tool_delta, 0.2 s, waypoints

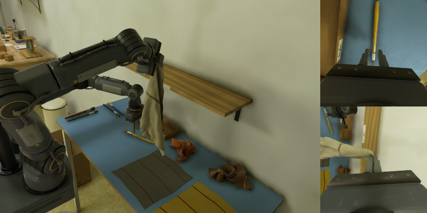R 10 268 814, 35 47 81, 19 -88 43, 2. L -96 735 1076, 0 100 -1, -51 -1 -86, 27. Base. Camera 784, 3 48 88, 100 -6 0

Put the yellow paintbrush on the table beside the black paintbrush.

R500500500500500500498 L516501507500500497500
